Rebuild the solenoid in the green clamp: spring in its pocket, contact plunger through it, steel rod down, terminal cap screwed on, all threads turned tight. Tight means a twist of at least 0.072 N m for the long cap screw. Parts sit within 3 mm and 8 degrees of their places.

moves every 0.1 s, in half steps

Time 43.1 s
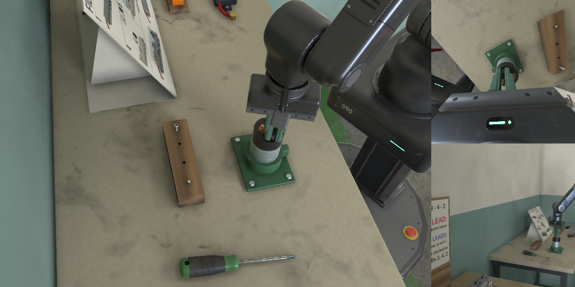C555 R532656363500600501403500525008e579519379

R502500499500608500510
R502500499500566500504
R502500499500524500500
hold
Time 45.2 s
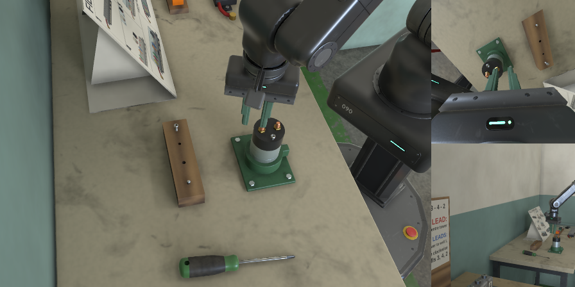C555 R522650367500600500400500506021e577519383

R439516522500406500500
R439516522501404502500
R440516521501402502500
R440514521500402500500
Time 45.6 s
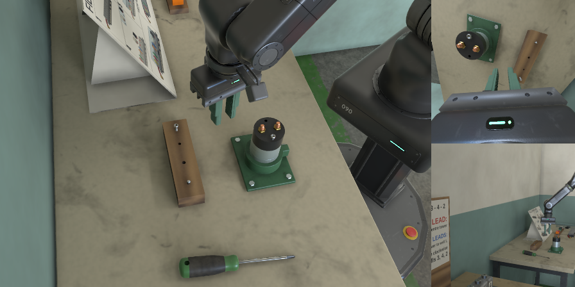C555 R508654372500600500421500438021e566523382

R440516524500404500500
R440518524500402500500
R442520520500402503500
R446524519500406503500
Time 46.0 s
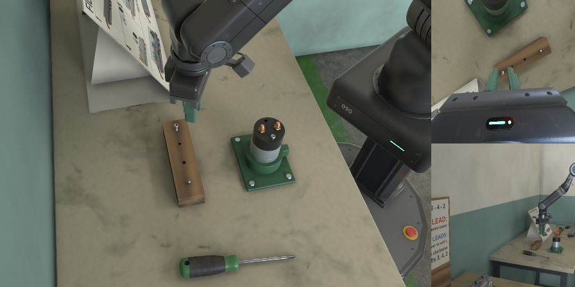C555 R494658377500600500484500401021e555529383

R455528517500416500500
R471526512500440500500
R486520505501466502500
R498510501501486502500
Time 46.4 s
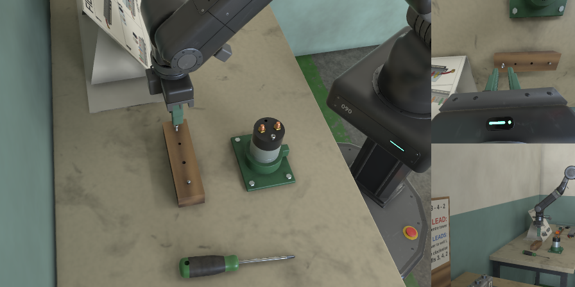C555 R487663380501600500528499404021e547534383

hold
hold
hold
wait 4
R504506499
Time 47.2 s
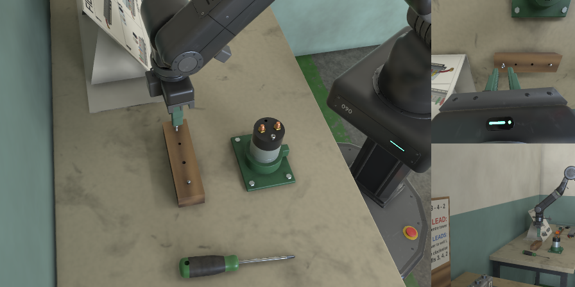C555 R487664380500600500532500405021e547535382

R504516499
R503524500
R503526500
R503522500
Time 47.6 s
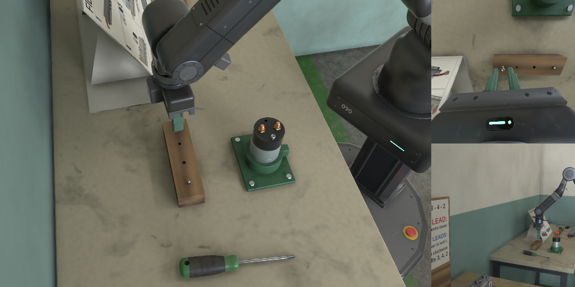C555 R487669380500600500532500405021e544537381

R503514500
hold
hold
R503498500500500500480
hold
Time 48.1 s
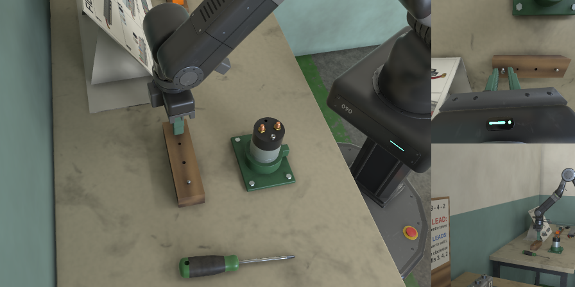C555 R487671380500600500532500405021e543538381

hold
hold
hold
hold
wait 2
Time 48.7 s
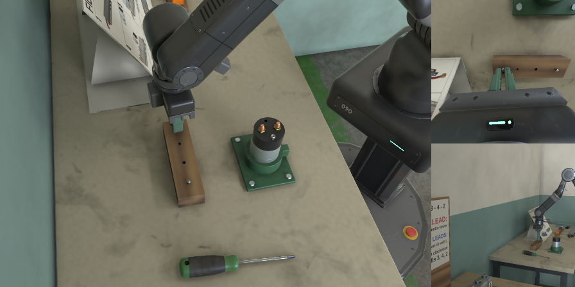C555 R487671380500600500532500405008e543538381

R503486500
R503470500
R503462500
R503460500500494500500
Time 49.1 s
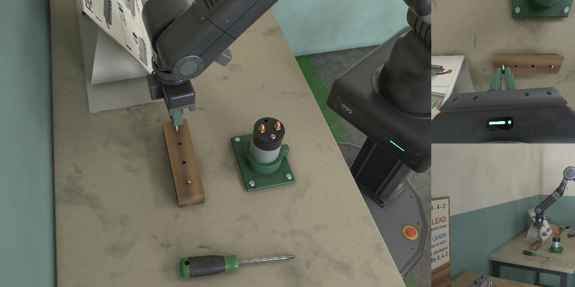C555 R487665380500600500532500405008e546536382

R503456500500468500500
R507452500500438500500
R516450498500416500500
R528448496500404500500
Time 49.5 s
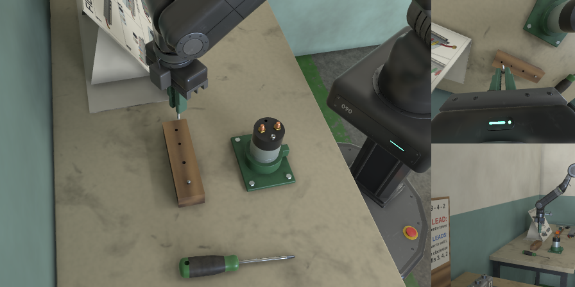C555 R489655379500600500574500433008e553530384

R541454494500396500500
R551462494500394500500
R558472493500394500500
R562480492500394500500
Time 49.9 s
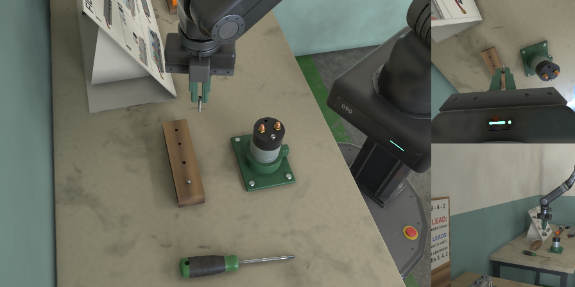C555 R501647378500600500600500508008e564523386

R564486491500394500500
R564486491500394500500
R565486493500394500500
R565486493500394500500
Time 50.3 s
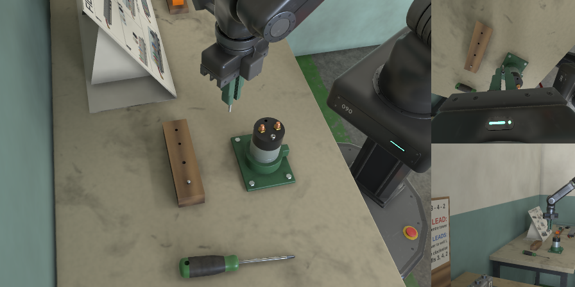C555 R514645376500600500563500578008e575519387

R564488491500394500500
R562490492500396500500
R558498493502400499500
R551508494500412497500
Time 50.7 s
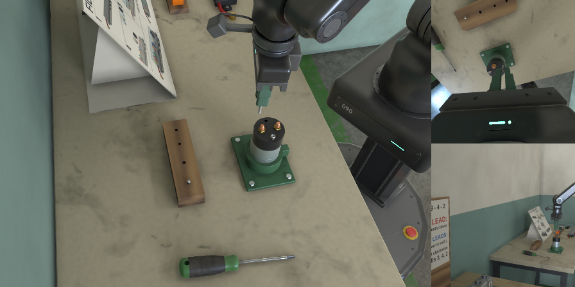C555 R527644374500600501491499600008e585515389

R531516494499440498500
R512516499498468501500
R503510500500488500500
hold
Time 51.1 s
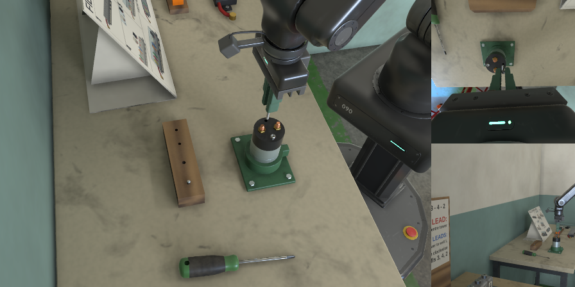C555 R530646373500600500469500595008e586515388

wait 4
R500500500
hold
hold
R501500502
hold
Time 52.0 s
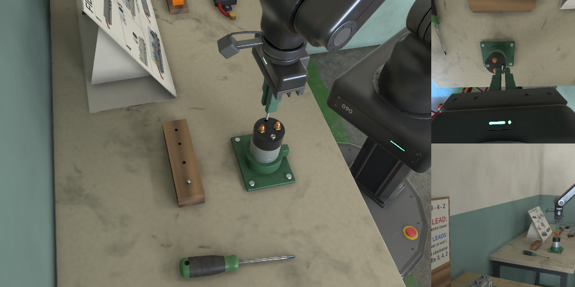C555 R530647373500600500470500595008e585515388

hold
R500502500
R500506500501500502500
R501508502
R501508502
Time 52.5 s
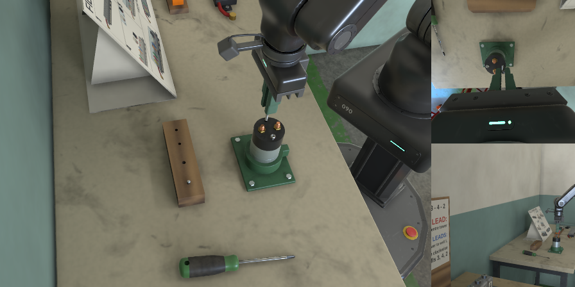C555 R530648373500600501470499595008e584516388

R500508500
R500508500
R501508502
R501510502
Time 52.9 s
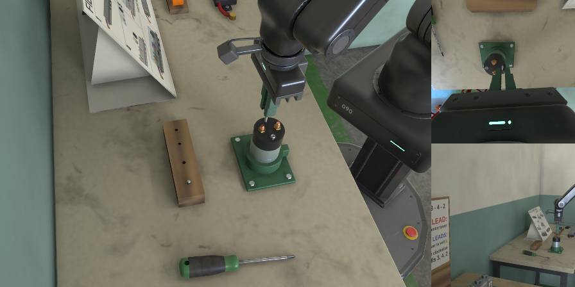C555 R530650373499600501470499595008e583516387

R502510499
R502510499
R501508502
R501508502
